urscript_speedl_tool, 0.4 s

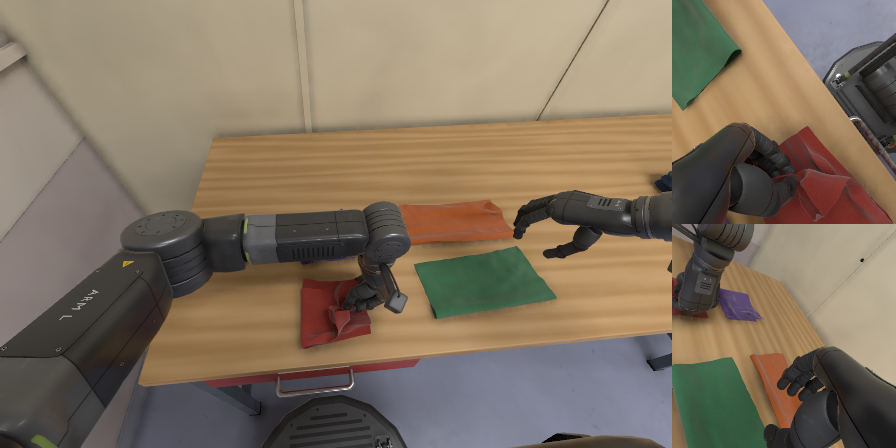R 360 418 302, -13 98 13, -71 -18 68, 41, tips 14 19 124, 21 75 125, 4 75 126, -13 76 122, -28 78 109. L 27 560 247, -65 75 -9, -75 -66 -10, 0, tips 17 -44 122, 22 -58 126, 4 -56 125, -12 -51 122, -27 -53 109. Base. Head -6 49. Camera 1389, 0 77 64, 100 0 0

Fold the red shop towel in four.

speedl(in_tool([0.000, 0.000, 0.000, 0.00, 0.00, 0.00]), a=5) # right
rq_move(146) # right
set_thumb([0.000, 0.000, 0.000]) # right
set_index([0.000, 0.000, 0.000]) # right
set_middle([0.000, 0.000, 0.000]) # right
set_ring([0.000, 0.000, 0.000]) # right
set_little([0.000, 0.000, 0.000]) # right
speedl(in_tool([0.001, -0.016, -0.012, 0.45, -0.01, 0.00]), a=5) # left
rq_move(211) # left
set_thumb([-0.003, 0.044, 0.010]) # left
set_index([0.001, -0.027, 0.005]) # left
set_middle([0.000, -0.018, 0.003]) # left
set_ring([0.000, -0.017, 0.000]) # left
set_little([0.001, -0.017, 0.000]) # left
set_base([0.000, 0.000, 0.000])
set_head([0.00, 0.00])
